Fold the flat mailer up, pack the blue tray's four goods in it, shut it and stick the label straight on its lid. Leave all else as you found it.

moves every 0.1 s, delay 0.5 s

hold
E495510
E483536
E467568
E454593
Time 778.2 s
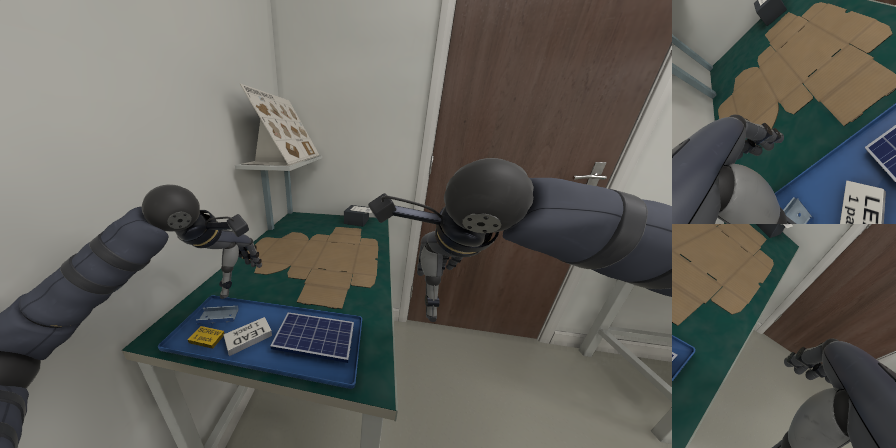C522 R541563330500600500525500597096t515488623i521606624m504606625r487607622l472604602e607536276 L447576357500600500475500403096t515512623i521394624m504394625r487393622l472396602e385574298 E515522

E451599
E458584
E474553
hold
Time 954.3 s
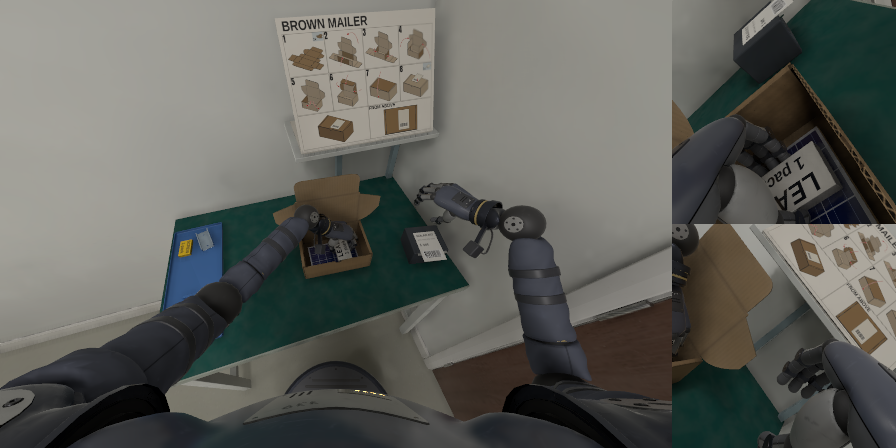C552 R564618354484587546436455563050t515514625i521579626m504579625r488580622l472582609e599621249 L507672356503600501403503477045t515486624i521427625m504427625r488427622l473431609e440616287 E500552

L497503499t500503500i500497500m500497500r500497500l500497500
Lt500504500i500496499m500496500r500496500l500495500
L497502499t500508500i500491500m500490500r500490500l500488500
L498497499t500511500i500490500m500490500r500489500l500485500
L498489499t500511500
L499470500500500499500t500503500
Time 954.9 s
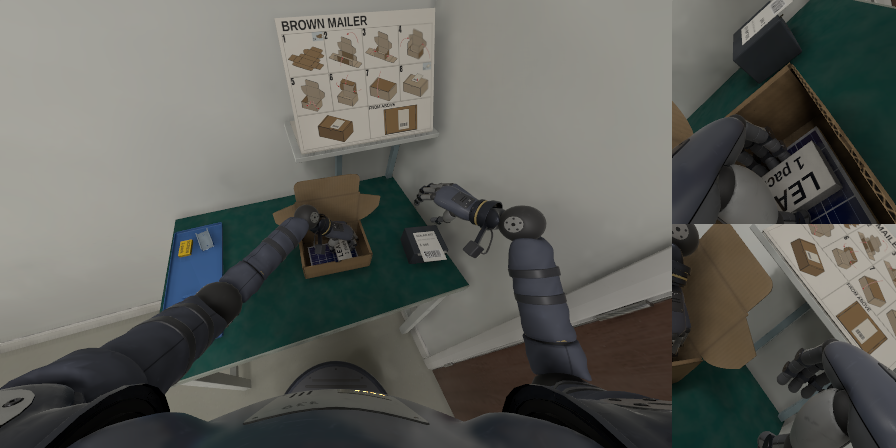C552 R564618354484587546436455563050t515514625i521579626m504579625r488580622l472582609e599621249 L507672356503600501403503477047t515487624i521425626m504426626r487426622l473431609e440616287 E500552

L499454500501501498500t500497500l500497500
L495448495501502497500t500495500
L489454488501503497500
L477471479499505500500
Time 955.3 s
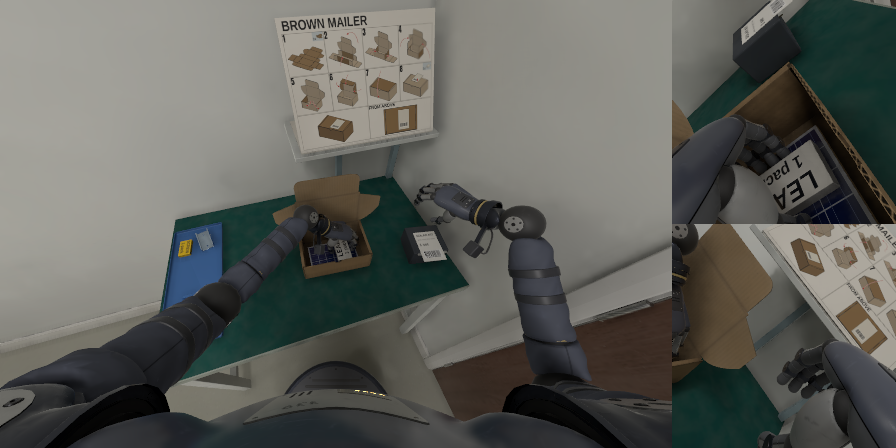C552 R564618354484587546436455563050t515514625i521579626m504579625r488580622l472582609e599621248 L506672356503600501403503477062t515493624i521417626m504417626r487417622l473418610e439616286 E500552

L466488471497506503500
L457497473497506504500
L452499478499506505500
L449499482499506506500e467497484
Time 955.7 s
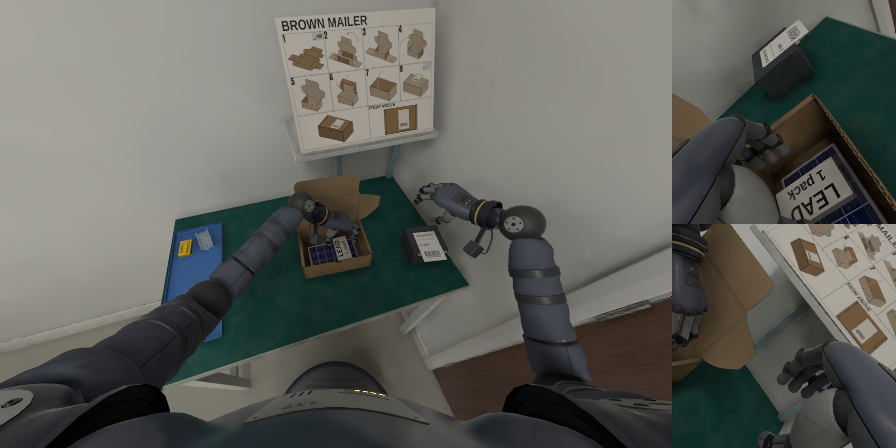C552 R564618354484587546436455563050t515514625i521579626m504579625r488580622l472582609e599621248 L505655355505600502403506478067t515495624i521413625m504414626r487413622l473411609e434615287 E500552

L449500484498505506500
L449500486497504505500
L448501488495503504500
L448501490494501503500
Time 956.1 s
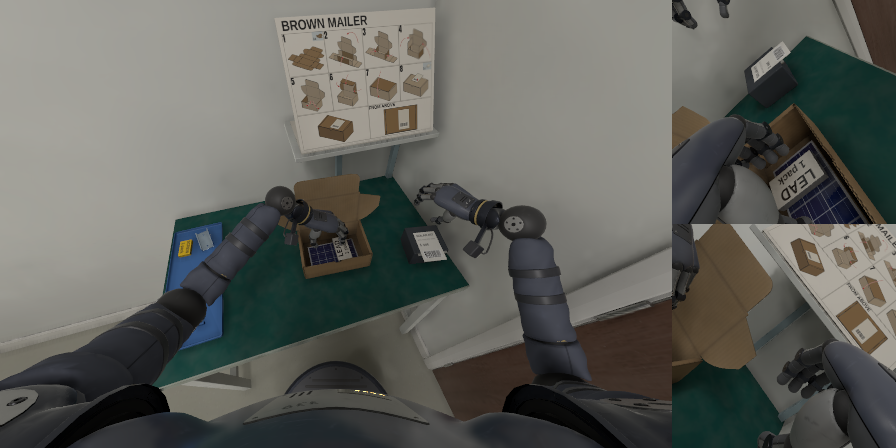C552 R564618354484587546436455563050t515514625i521579626m504579625r488580622l472582609e599621248 L492647345503600500401503486065t515494624i521413625m504414626r487413622l473411609e420615282 E500552

L448501493494500503500
L447501499495498503500
L447502505497495502500
L448503511499492501500
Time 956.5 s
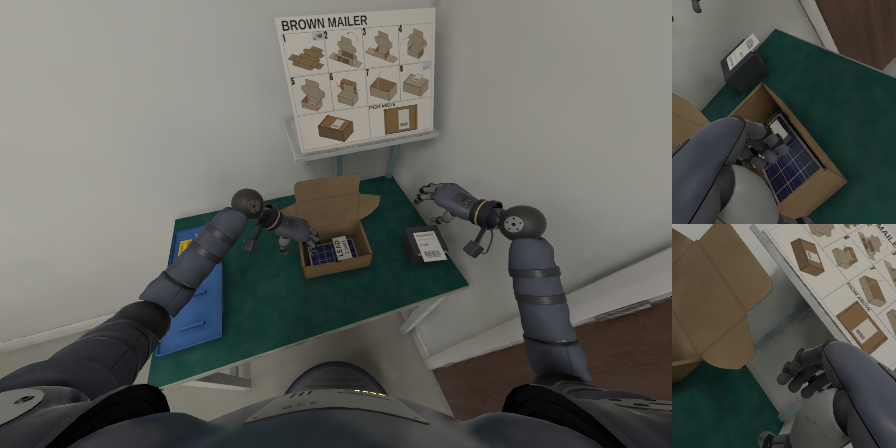C552 R564618354484587546436455563050t515514625i521579626m504579625r488580622l472582609e599621248 L470647337495600499400495493065t515494624i521413625m504414626r487413622l473411609e406613275 E500552

L450503516501491500500
L451504520503490499500
L452504523505489499500
L453504524506488499500
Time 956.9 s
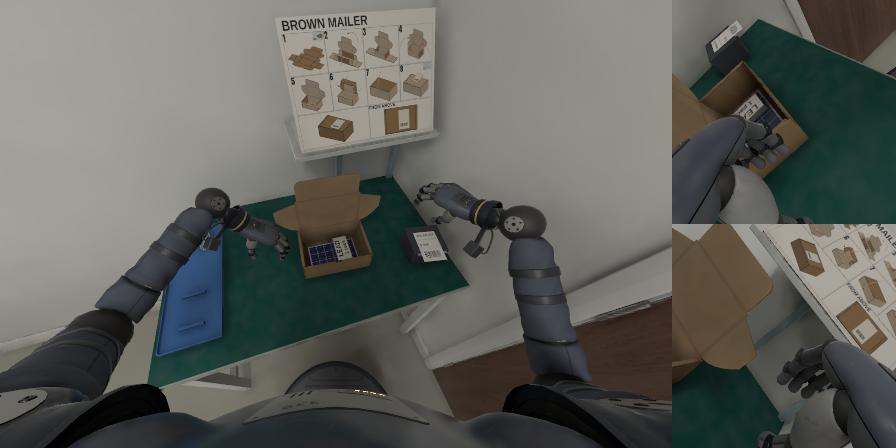C552 R564618354484587546436455563050t515514625i521579626m504579625r488580622l472582609e599621249 L447647334491599491401490494065t515494624i521413625m504414626r487413622l473411609e395607270 E500552

L452504525508488499500
L452504525509489500500
L453504525510489501500
L453504525511489502500
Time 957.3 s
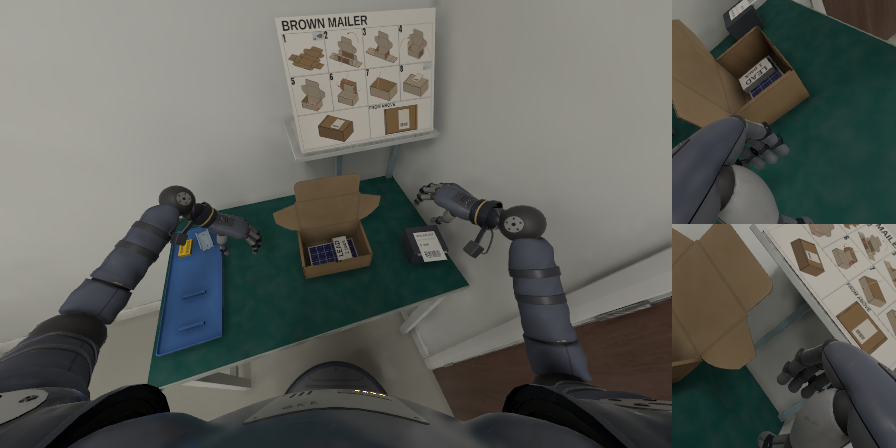C552 R564618354484587546436455563050t515514625i521579626m504579625r488580622l472582609e599621249 L425649340493599491402491481065t515494624i521413625m504414626r487413622l473411609e389603267 E500552

L453505524512489503500
L454504523513489504500
L458504520512490504500
L475503512507494503500
